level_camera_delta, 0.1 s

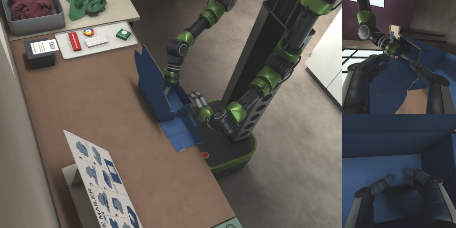R 94 1201 979, -46 89 -8, -44 -15 88, 22, tips 0 -20 145, 12 19 147, -12 19 146. L 240 1090 852, -48 21 85, 12 98 -17, 47, tips 0 33 146, 12 -32 147, -12 -31 147. Base. Camera 1223, 11 81 58, 99 -14 0

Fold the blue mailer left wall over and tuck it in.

R502514502503500499529t500472504i500500500m500500500 L553517451514478495499t500500500i500500500m500500500 B500500500
